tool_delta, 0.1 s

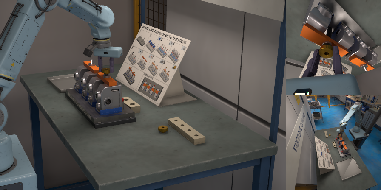R -155 517 1757, 0 100 1, -96 0 27, 32. Base. Camera 707, 0 33 94, 100 0 0

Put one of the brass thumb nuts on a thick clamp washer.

R492498500500501556468 B500500500
